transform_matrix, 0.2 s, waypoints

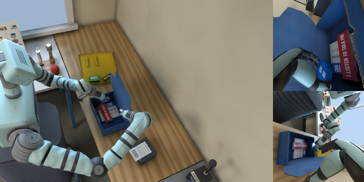R 543 -118 274, 34 33 -88, -70 72 0, 81, tips 13 -10 103, 18 89 104, 3 90 105. L 457 142 109, 30 36 -88, -80 59 -3, 48, tips 13 -8 105, 18 -71 105, 3 -67 105. Base. Camera 258 -706 1376, 27 54 -80, 95 -30 12
right matrix: -0.634 -0.696 0.337 0.543 -0.615 0.718 0.325 -0.118 -0.469 -0.001 -0.883 0.274; gripper: 0.081; thumb: 0.013 -0.010 0.103; index: 0.018 0.089 0.104; middle: 0.003 0.090 0.105
left matrix: -0.512 -0.803 0.304 0.457 -0.719 0.594 0.359 0.142 -0.469 -0.035 -0.882 0.109; gripper: 0.048; thumb: 0.013 -0.008 0.105; index: 0.018 -0.071 0.105; middle: 0.003 -0.067 0.105
base: 0.000 0.000 0.000

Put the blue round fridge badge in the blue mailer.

right matrix: -0.634 -0.696 0.338 0.543 -0.616 0.718 0.325 -0.118 -0.468 -0.002 -0.883 0.274
left matrix: -0.514 -0.802 0.306 0.458 -0.720 0.597 0.354 0.132 -0.466 -0.038 -0.884 0.101; gripper: 0.033; thumb: 0.014 -0.019 0.104; index: 0.018 -0.062 0.104; middle: 0.003 -0.063 0.104
